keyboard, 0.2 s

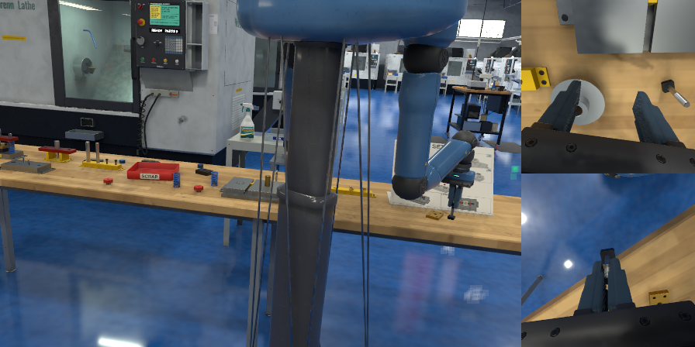R 705 463 1406, 3 100 2, -78 1 62, 8. L 218 496 1929, 0 100 0, -92 0 39, 68. Base. Camera 600, 1 27 96, 100 -5 0

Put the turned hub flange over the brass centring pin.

R> a5 f5 s3 e2 j1 x8 L> d39 f8 w25 e3
